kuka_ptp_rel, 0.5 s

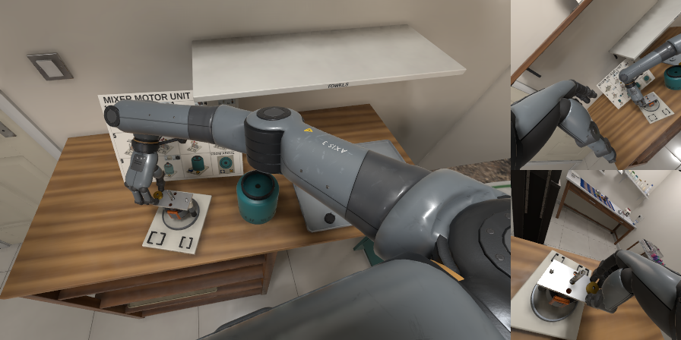R joints 76 3 -70 43 111 -82 -95, 526 129 1025, 0 1 -100, -79 62 1, 22, tips 17 26 124, 25 65 125, 6 64 124, -13 40 66. L joints 16 88 43 124 110 -104 25, 390 332 1486, 0 1 -100, -94 34 0, 96, tips 17 13 122, 29 -106 123, 6 -107 125, -18 -107 121. Torso joints 844. Base. Head -20 54. Camera 120 -21 1590, 56 -20 -80, -34 -94 0

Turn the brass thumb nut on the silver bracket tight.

R: PTP_REL {A1 -3.05, A2 13.48, A3 -5.12, A4 22.99, A5 -1.88, A6 20.45, A7 28.73}
R: GRIP(0.8)
R: SET_thumb({thumb_x 1.7, thumb_y 13.5, thumb_z -4.1})
R: SET_index({index_x -0.7, index_y -8.8, index_z -2.1})
R: SET_middle({middle_x 0.0, middle_y -7.8, middle_z -1.9})
R: SET_ring({ring_x 0.0, ring_y 0.0, ring_z -4.6})
L: PTP_REL {A1 -0.18, A2 -0.40, A3 0.14, A4 -0.10, A5 -0.25, A6 -0.20, A7 -0.30}
